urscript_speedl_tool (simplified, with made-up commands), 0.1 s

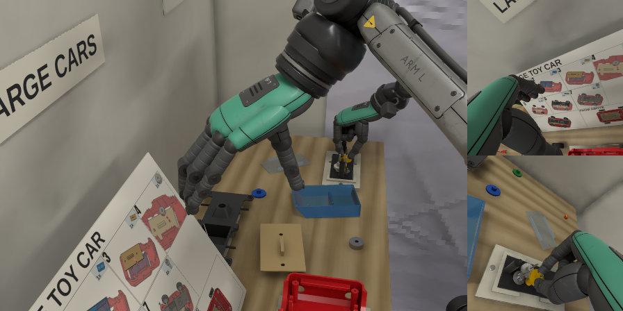R 243 598 1048, -6 100 4, -89 -7 44, 0, tips 15 36 124, 16 56 126, 6 44 67, -10 41 59, -21 40 54. L 3 314 481, 0 100 0, 99 0 15, 96, tips 15 12 123, 21 -106 124, 4 -106 125, -13 -107 122, -28 -104 102. Base. Camera 654, -1 50 87, 100 3 0

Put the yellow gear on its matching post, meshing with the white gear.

right: speedl(in_tool([-0.001, 0.000, 0.022, 0.00, 0.00, 0.00]), a=5)
right: rq_move(253)
right: set_thumb([0.000, 0.000, 0.000])
right: set_index([0.000, 0.000, 0.000])
right: set_middle([0.000, 0.000, 0.000])
right: set_ring([0.000, 0.000, 0.000])
right: set_little([0.000, 0.000, 0.000])
left: speedl(in_tool([0.000, 0.000, 0.000, 0.00, 0.00, 0.00]), a=5)
left: rq_move(0)
left: set_thumb([0.000, 0.000, 0.000])
left: set_index([0.000, 0.000, 0.000])
left: set_middle([0.000, 0.000, 0.000])
left: set_ring([0.000, 0.000, 0.000])
left: set_little([0.000, 0.000, 0.000])
set_base([0.000, 0.000, 0.00])
